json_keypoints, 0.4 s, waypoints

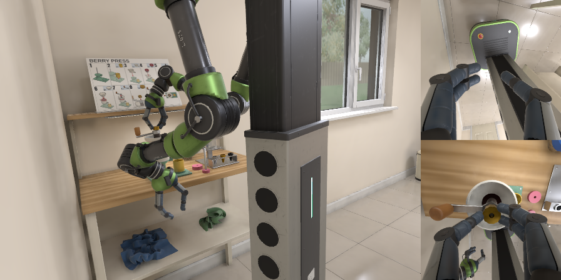R 545 -6 1133, 16 -2 -99, -12 -99 0, 21, tips 0 -20 145, 12 18 146, -12 19 146. L 225 152 873, -19 -17 -97, -20 -96 20, 34, tips 0 26 145, 12 -25 146, -12 -25 146. Base. Camera -421 602 1255, 70 -69 -18, -71 -70 -7
{"right": {"points": [525.6, -2.7, 1251.8, 547.0, 14.8, 1133.3, 542.0, -25.9, 1133.5], "thumb": [0.0, -19.7, 144.7], "index": [11.5, 18.3, 146.0], "middle": [-11.5, 18.6, 145.6]}, "left": {"points": [248.5, 172.0, 989.3, 219.8, 126.5, 878.7, 230.5, 177.8, 867.8], "thumb": [0.0, 25.7, 145.0], "index": [11.5, -24.7, 146.2], "middle": [-11.5, -25.2, 146.4]}, "base": [0.0, 0.0, 0.000]}

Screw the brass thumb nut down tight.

{"right": {"points": [532.2, 11.2, 1252.1, 555.7, 3.9, 1133.9, 535.5, -12.6, 1133.8], "thumb": [0.0, -12.7, 142.7], "index": [11.5, 13.3, 145.0], "middle": [-11.5, 15.2, 144.6]}, "left": {"points": [249.0, 171.6, 989.7, 220.3, 126.1, 879.1, 231.0, 177.6, 868.2], "thumb": [0.0, 25.8, 145.0], "index": [11.5, -24.9, 146.1], "middle": [-11.5, -25.0, 146.3]}, "base": [0.0, -0.2, 0.000]}
